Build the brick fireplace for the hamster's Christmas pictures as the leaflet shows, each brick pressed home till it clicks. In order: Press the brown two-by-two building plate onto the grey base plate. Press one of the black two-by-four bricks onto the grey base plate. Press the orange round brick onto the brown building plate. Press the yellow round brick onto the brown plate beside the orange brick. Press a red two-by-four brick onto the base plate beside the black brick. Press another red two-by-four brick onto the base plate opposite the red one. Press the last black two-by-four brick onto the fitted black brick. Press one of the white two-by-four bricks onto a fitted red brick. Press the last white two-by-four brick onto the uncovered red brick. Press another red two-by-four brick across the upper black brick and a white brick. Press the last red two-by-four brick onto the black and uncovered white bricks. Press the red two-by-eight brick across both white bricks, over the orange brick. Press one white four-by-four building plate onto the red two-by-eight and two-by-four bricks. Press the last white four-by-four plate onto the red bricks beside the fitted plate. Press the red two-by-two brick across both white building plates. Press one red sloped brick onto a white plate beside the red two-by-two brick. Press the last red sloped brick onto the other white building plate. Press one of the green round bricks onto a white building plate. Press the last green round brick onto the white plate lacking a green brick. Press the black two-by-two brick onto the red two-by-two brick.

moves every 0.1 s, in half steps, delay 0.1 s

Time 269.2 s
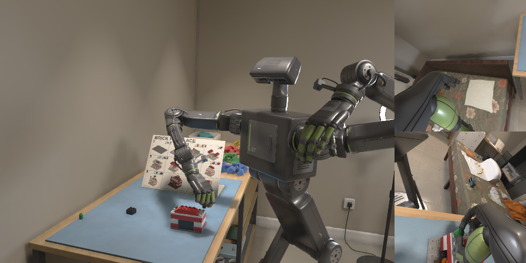C510 R514628540501600499571498429004t517533606i519559607m507545563r490542556l478542551e476550622 L579545434500600500586500551096t515512623i521394624m504394625r487393622l472396602e668529458

R499506502497498498500
R500504500
R500502500500500500500
hold
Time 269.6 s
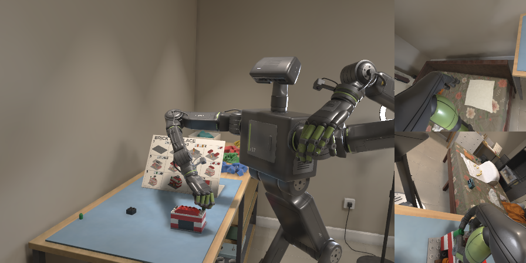C510 R513630539502600497571496430004t517533606i519559607m507545563r490542556l478542551e477553623 L579545434500600500586500551096t515512623i521394624m504394625r487393622l472396602e668529458

hold
R500498500t501507497i501491496
Rt501509496i501490495
hold
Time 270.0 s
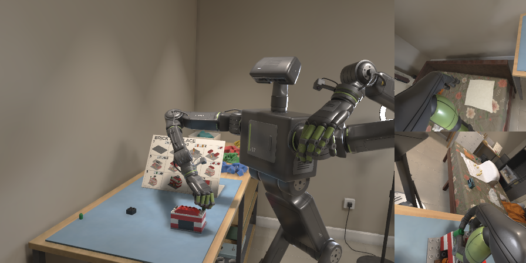C510 R513630539502600497571496430004t517533606i519559607m507545563r490542556l478542551e476552623 L579545434500600500586500551096t515512623i521394624m504394625r487393622l472396602e668529458

R499502502
R499506502
R500510503
R499512504
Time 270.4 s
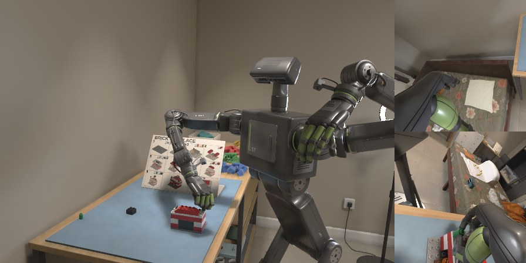C510 R513631539502600497571496430004t517533606i518559607m507545563r490542556l478542551e476553622 L579545434500600500586500551096t515512623i521394624m504394625r487393622l472396602e668529458

R499512504
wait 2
R499506504t501506498i502492497
R500504503t500502499i500497499
R500502503t500499500i500501500
R500500503t500497500i499503500
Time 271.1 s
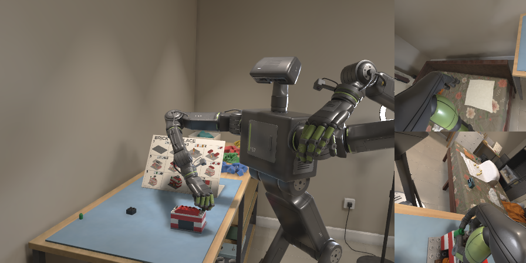C510 R513631539502600497571496430004t518533606i518559607m507545563r490542556l478542551e476553622 L579545434500600500586500551096t515512623i521394624m504394625r487393622l472396602e668529458

Rt500495501i500504500
R500496500
R500492500t500499500i500502500m500499502r500499502l500499501
R499488502t500499500i499503501m500499506r500499504l500499503
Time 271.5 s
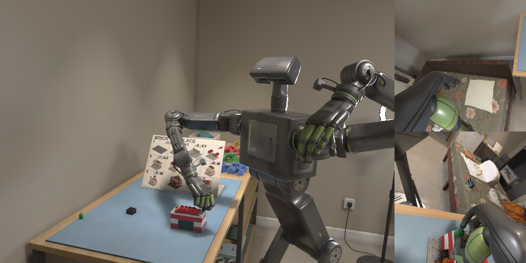C510 R513631539502600497571496430010t518529606i518563607m507545563r490542556l478542551e476553622 L579545434500600500586500551096t515512623i521394624m504394625r487393622l472396602e668529458

R498476503500502500500t500499500m500498507r500499503l500499503
R490464503500508500500m500499507r500499506l501499506
R469464504500518500500i500501500m500500505
R450470507500528500500m499501504r500499504e513476535
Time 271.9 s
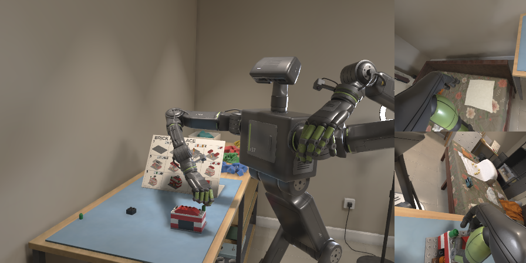C510 R511625539502600497568496427012t518528606i517566608m507542571r490541562l479540556e477551624 L579545434500600500586500551096t515512623i521394624m504394625r487393622l472396602e668529458

R436480509500534500500r500500502l500500502
R430490509500536500500r500500502
R427494510500538500500
R426496509502538501500
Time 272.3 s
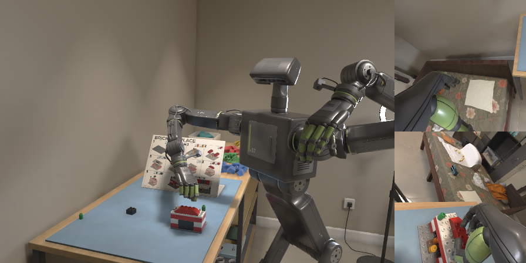C510 R497622541501600497547496412012t518528606i517566608m506543574r490540565l479540559e480548632 L579545434500600500586500551096t515512623i521394624m504394625r487393622l472396602e668530458

R428498508502536501500
R430496507499536502500
R430496507499536502500e505490506
R428496508502536501500
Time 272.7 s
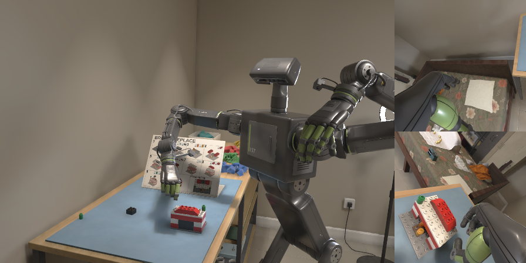C510 R481621542500600496521497402012t518528606i517566608m506543574r490540566l479540559e482548637 L579545434500600500586500551096t515512623i521394624m504394625r487393622l472396602e668530458

R428496508502536501500
R428496508500538500500
R428496508500538500500
R427496510502536501500
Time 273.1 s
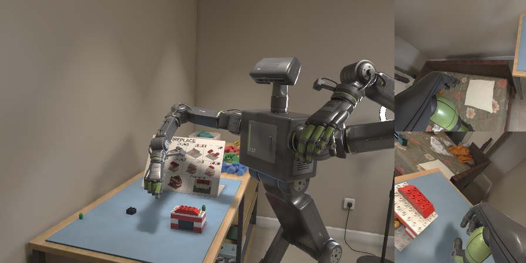C510 R468621543500600497497497400012t518528606i517566608m506543574r490540566l479540559e483546637 L579545434500600500586500551096t515512623i521394624m504394625r487393622l472396602e668529458

R428496508502536501500
R428494508500536500500e494486485
R430494507499536502500e494484485
R428494508500538503500e492490481
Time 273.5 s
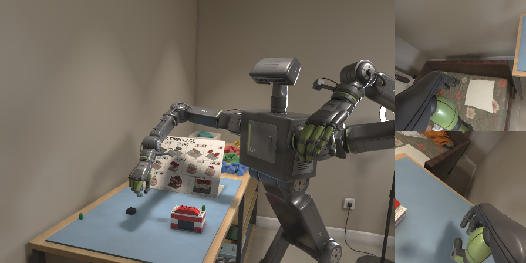C510 R450620545500600498466498406012t518528606i517566608m506543574r490540566l479540559e482544635 L579545434500600500586500551096t515512623i521394624m504394625r487393622l472396602e668529458

R428496508502536501500e490500480
R428496508500536500500e490498477
R428496508500538500500
R430494507502536501500
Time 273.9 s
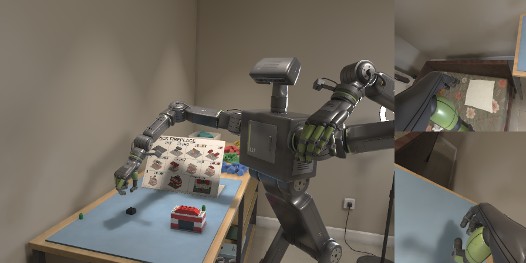C510 R436620547499600499445498417012t518528607i517566608m506543574r490540566l479540559e480543631 L579545434500600500586500551096t515512623i521394624m504394625r487393622l472396602e668529458

R428494508502536501500
R430494509500536500500
R428494508500538500500
R431494508502536501500
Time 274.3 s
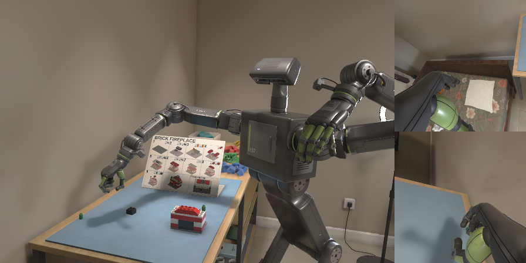C510 R418619548500600499422499438012t518528607i517566608m506543574r490540566l479540559e477543624 L579545434500600500586500551096t515512623i521394624m504394625r487393622l472396602e668530458

R431496508500536503500
R428496508499538502500e487506447
R428494508500536500500e489506442
R430494509500536500500e490510434
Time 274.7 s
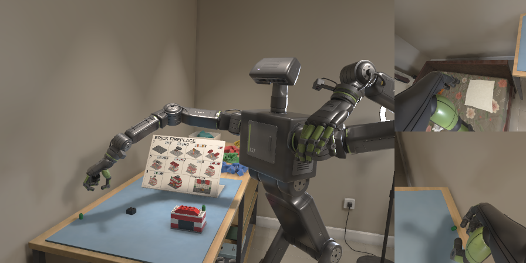C510 R402618550500600500408499462012t518528607i517566608m506543574r490540566l479540559e475545614 L579545434500600500586500551096t515512623i521394624m504394625r487393622l472396602e668530458

R431494508500536500500e492520428
R437496507502534501500
R452494506502526501500
R468498506502516501500
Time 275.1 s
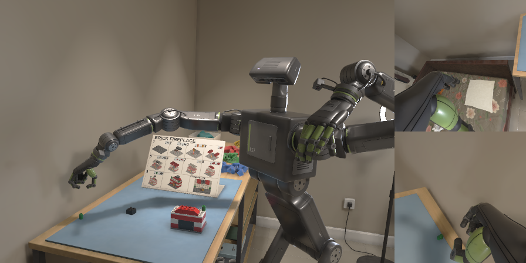C510 R388618551500600500401500486012t518528607i517566608m506543574r490540566l479540559e473549599 L579545434500600500586500551096t515512623i521394624m504394625r487393622l472396602e668529458

R482496504499508502500
hold
hold
hold
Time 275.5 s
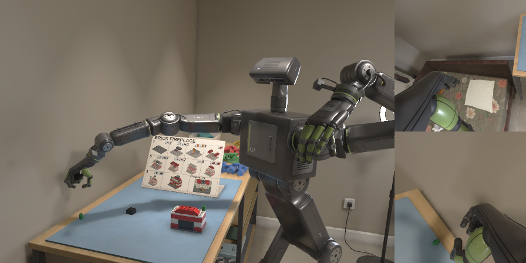C510 R384618551500600500400500492012t518528607i517566608m506543574r490540566l479540559e473552592 L579545434500600500586500551096t515512623i521394624m504394625r487393622l472396602e668529458

hold
hold
R502502501 L502502501
R503512502e501516498 L502514501e500514500
R503528502e501530498 L502528504e500530500
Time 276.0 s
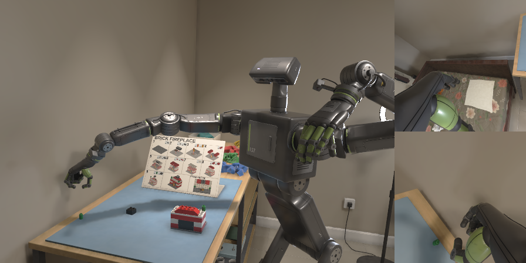C510 R384618551500600500400500492012t518528607i517566608m506543574r490540566l479540559e473552592 L579546434500600500586500551096t515512623i521394624m504394625r487393622l472396602e668529458

R503544502e501544496 L502542504e502540501
R502542501e501544496 L502544501e502540501
R500538503e500540497 L502538501e500538500
R500538503e500540497 L500538503e500538500
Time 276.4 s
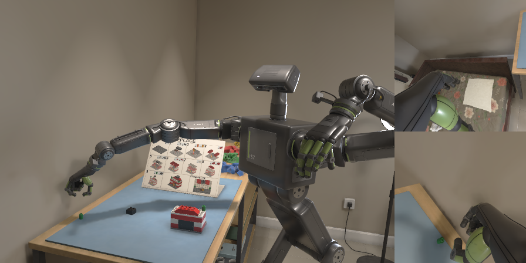C510 R384627551500600500400500492012t518528607i517566608m506543574r490540566l479540559e473560592 L579555434500600500586500551096t515512623i521394624m504394625r487393622l472396602e669537458

R502536501e500540497 L500536503e498538499
R502536501e500540500 L500534503e498538499
R502538501e500542500 L500538503e498542499
R500538503e500542500 L503538502e498544499
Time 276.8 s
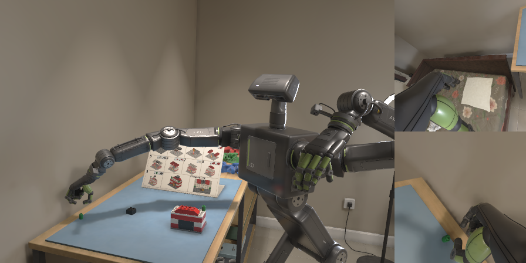C510 R384636551500600500400500492012t518528607i517566608m506543574r490540566l479540559e473569592 L579564434500600500586500551096t515512623i521394624m504394625r487393622l472396602e668545458

R500528503e499536502 L503528502e497540498
R500512503e499520502 L500512503e497522498
hold
hold
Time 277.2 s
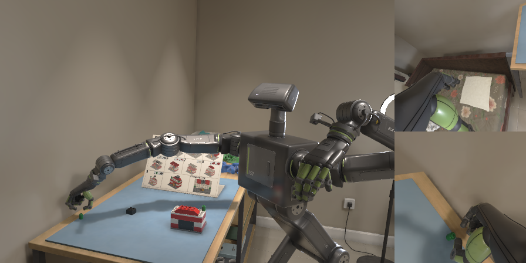C510 R384641551500600500400500492012t518528607i517566608m506543574r490540566l479540559e473576592 L579569434500600500586500551096t515512623i521394624m504394625r487393622l472396602e668553458

hold
hold
R507514498
R509528494500502500500
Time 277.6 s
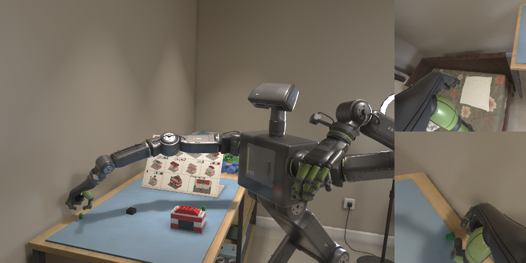C510 R384642551500600500400500492012t518528607i517566608m506543574r490540566l479540559e473576592 L579569434500600500586500551096t515512623i521394624m504394625r487393622l472396602e668553458

R507534498
R503528500 L502498501
R502516501
hold
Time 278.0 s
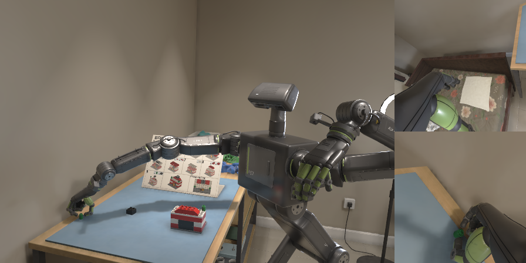C510 R386649550500600500400500493012t518528607i517566608m506543574r490540566l479540559e473579591 L579569434500600500586500551096t515512623i521394624m504394625r487393622l472396602e668553458

hold
Rt500505500i501495500
hold
Ri500495500
Rt500502500i500495500
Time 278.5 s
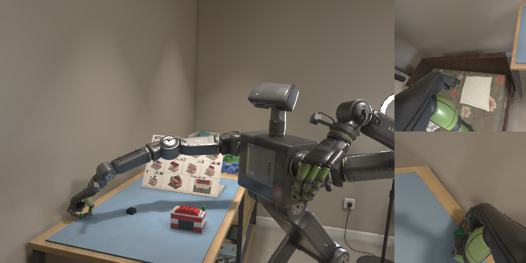C510 R386649550500600500400500493007t518531607i518563608m506543574r490540566l479540559e473580591 L579569434500600500586500551096t515512623i521394624m504394625r487393622l472396602e668553458

Ri500495500
Rt500497499i500499499
Rt500500499i500497498m500500499r500500499
Rt501504498i501495497m501500497r500500497l500500498
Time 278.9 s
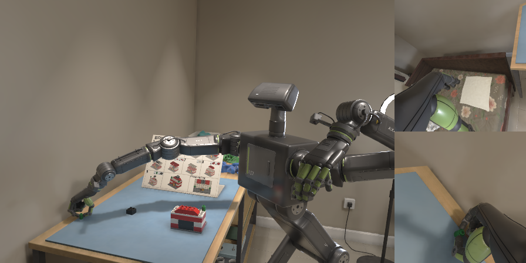C510 R386649550500600500400500493005t517531607i518560609m506543574r490540566l479540559e473580591 L579569434500600500586500551096t515512623i521394624m504394625r487393622l472396602e668553458

Rt500506498i501494497l501500497
Rm500500497r500500497
Rt500506498i501493497m500500497r500500497l501501498
Rm500500497r500500497l500500498
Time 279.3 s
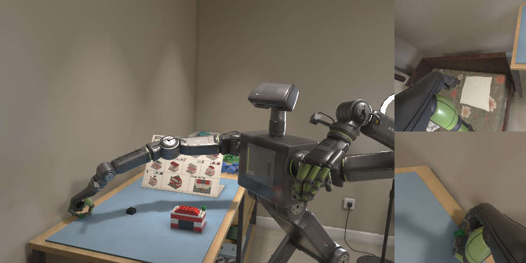C510 R386649550500600500400500493004t518533606i518559607m507543571r490540563l479540557e473580591 L579569434500600500586500551096t515512623i521394624m504394625r487393622l472396602e668553458

Rm500500497r500500497l500500498
R502494501t501506497m500500497r500500497l500500498
R503478502
R509460502500502500500m500500497r500501498l500501498
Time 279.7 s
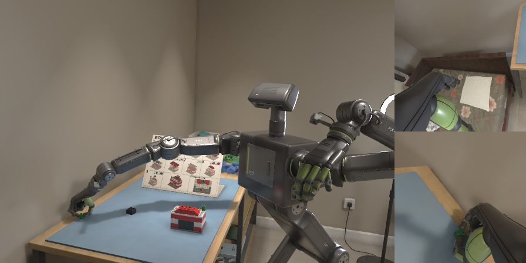C510 R386648550500600500400500493003t518533606i518559608m507543567r490540559l479540554e473580591 L579569434500600500586500551096t515512623i521394624m504394625r487393622l472396602e668553458

R533450500500504500500
R560452501500506500500
R582458502500508500500m500501499r499501499l500501498e505440569
R596470500500510500500e509458567
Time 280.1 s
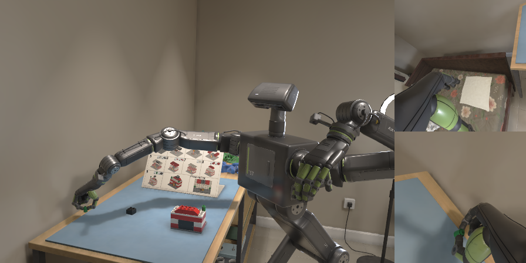C510 R392639550500600500400500495003t518533606i518559608m507543564r491541557l478541552e473569600 L579569434500600500586500551096t515512623i521394624m504394625r487393622l472396602e668553458

R602476498500510500500e510476563
R605476497500510500500i502492496m500501499r500501499
R606476496501510498500
R605476497500508497500
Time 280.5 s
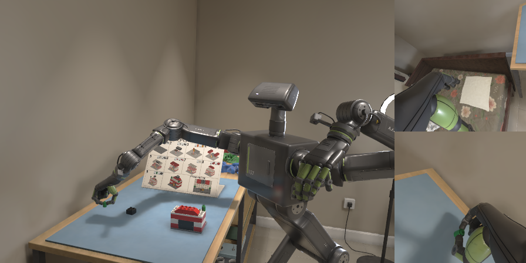C510 R414634550499600500400499503004t518533606i518559608m507545563r490542556l478542551e475562614 L579569434500600500586500551096t515512623i521394624m504394625r487393622l472396602e668553458

R605478497500508497500
R607478499501510498500e509476514
R605478497501510498500e508474503
R604478496501510498500
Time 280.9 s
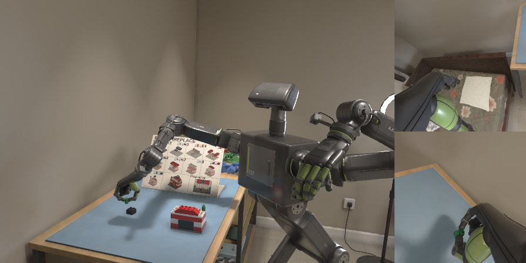C510 R437629549499600500400499510004t518533606i519559608m506545563r490542556l478542550e477558619 L579569434500600500586500551096t515512623i521394624m504394625r487393622l472396602e668553458

R606478496501510498500
R605478497501508498500
R605480497500508497500e501476476
R605484497500510497500e501468463
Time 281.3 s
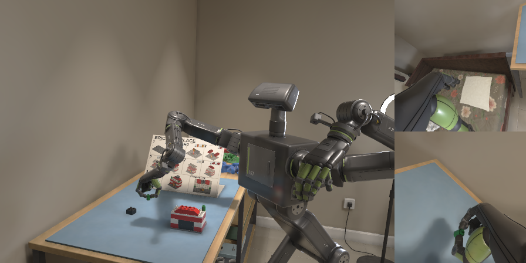C510 R459624549499600500401499516004t518533606i519559608m506545563r490542556l478542550e478554618 L579569434500600500586500551096t515512623i521394624m504394625r487393622l472396602e668553458

R604494496501510498500e498470446
R599506495501508498500e497482435
R572518497501506498500
R538530499501506498500
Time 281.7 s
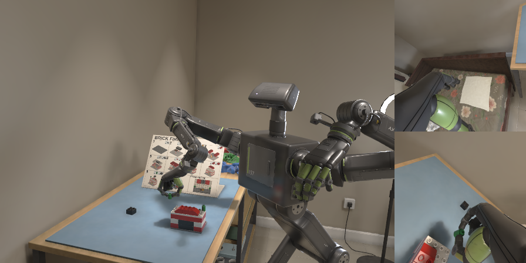C510 R482623548499600500403499523004t518533606i519559608m506545563r490542556l478542550e478548608 L579569434500600500586500551096t515512623i521394624m504394625r487393622l472396602e668553458

R514526501
hold
hold
R500500500
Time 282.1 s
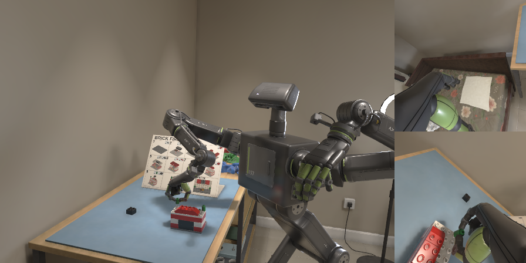C510 R487627548499600501403499526004t518533606i519559608m506545562r490542556l478542550e477550602 L579569434500600500586500551096t515512623i521394624m504394625r487393622l472396602e668553458

hold
R499506502504500501500
R499512504509500502500
R499514504509500502500
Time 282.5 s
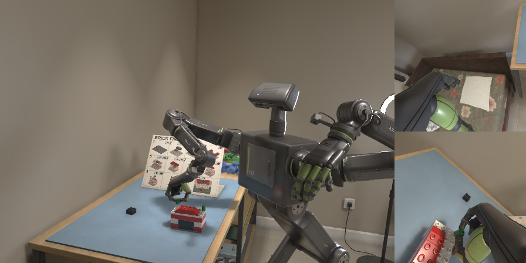C510 R487628548499600502403499526004t518533606i519559608m506545562r490542556l478542550e477550601 L579569434500600500586500551096t515512623i521394624m504394625r487393622l472396602e668553458

R499512502
R499508502
hold
hold
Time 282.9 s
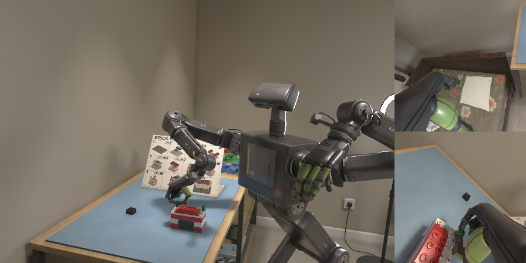C510 R487630548498600506403497526004t518533606i519559608m506545562r490542556l478542550e476552598 L579569434500600500586500551096t515512623i521394624m504394625r487393622l472396602e668553458

R499502502500500500500
Rr500501500
R498500503t501508496i501489494
R496498505
R496500505
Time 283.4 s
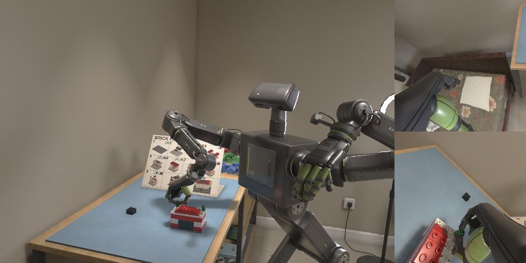C510 R487630548498600506403497526004t518533606i518559608m506545562r490543556l478542550e476552598 L579569434500600500586500551096t515512623i521394624m504394625r487393622l472396602e668553458

R498502503
R500506503
R500510503
R500514503
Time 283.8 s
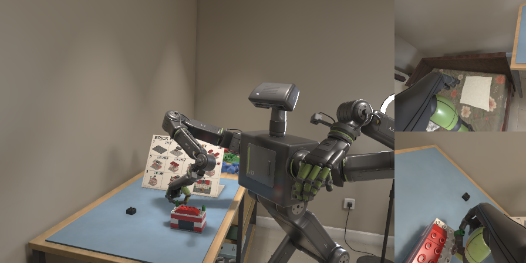C510 R487631549498600506403497526004t518533606i518559608m506545562r490543556l478542550e476552599 L579569434500600500586500551096t515512623i521394624m504394625r487393622l472396602e668553458

R500514503
hold
R500510503
hold
R500510503
Rt500507497i502490495
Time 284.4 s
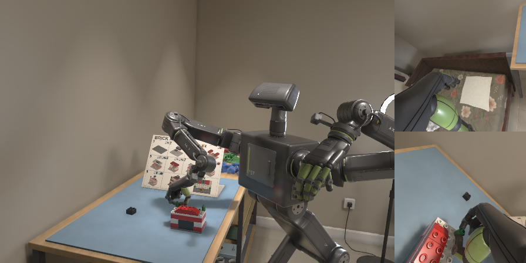C510 R487632548498600505403496526004t519533605i518559607m506545562r490543556l478542550e476553598 L579569434500600500586500551096t515512623i521394624m504394625r487393622l472396602e668553458

R500508503t500503499i501495498
R499504502t500499500i500500501
R499502502t500497500i500502500
R499500502t500495500i499504500
R499498502
R499496502t500499500i500503500m500500501r500499501l500500501
